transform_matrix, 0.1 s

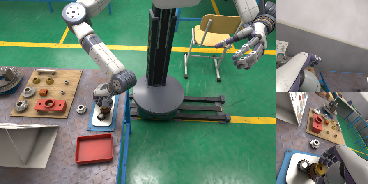R 494 -411 839, 1 -1 -100, -58 -82 0, 37, tips 16 21 124, 22 73 125, 4 73 125, -12 74 122, -27 76 110. L 603 -5 1184, 10 -89 -44, -93 8 -36, 96, tips 15 12 123, 21 -106 124, 4 -106 125, -13 -107 122, -28 -104 102. Base. Camera 1004 -337 1547, -62 10 -78, 15 99 0
right matrix: 0.816 -0.578 0.007 0.494 -0.578 -0.816 -0.007 -0.411 0.010 0.002 -1.000 0.839; gripper: 0.037; thumb: 0.016 0.021 0.124; index: 0.022 0.073 0.125; middle: 0.004 0.073 0.125; ring: -0.012 0.074 0.122; little: -0.027 0.076 0.110
left matrix: -0.356 -0.930 0.095 0.603 -0.446 0.079 -0.892 -0.005 0.821 -0.359 -0.443 1.184; gripper: 0.096; thumb: 0.015 0.012 0.123; index: 0.021 -0.106 0.124; middle: 0.004 -0.106 0.125; ring: -0.013 -0.107 0.122; little: -0.028 -0.104 0.102
base: 0.000 0.000 0.000

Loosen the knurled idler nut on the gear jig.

right matrix: 0.775 -0.632 0.000 0.493 -0.632 -0.775 -0.003 -0.411 0.002 0.002 -1.000 0.838; thumb: 0.015 0.021 0.124; middle: 0.004 0.072 0.125
left matrix: -0.356 -0.930 0.095 0.603 -0.445 0.080 -0.892 -0.005 0.822 -0.359 -0.442 1.184
